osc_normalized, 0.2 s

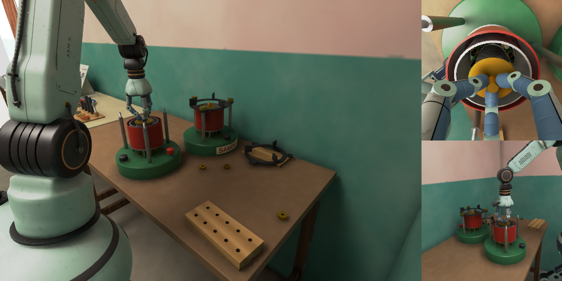R 380 155 207, 1 0 -100, 54 -84 0, 11, tips 0 -13 146, 13 7 146, -11 6 146. Base. Camera -246 -485 506, 79 44 -43, 48 -88 -2

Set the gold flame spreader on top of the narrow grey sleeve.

[0.001, -0.001, 0.006, 0.000, 0.000, 0.000, 0.79, 0.000, -0.047, 0.008, 0.046, 0.032, 0.014, -0.052, 0.032, 0.014, 0.000, 0.000, 0.000]
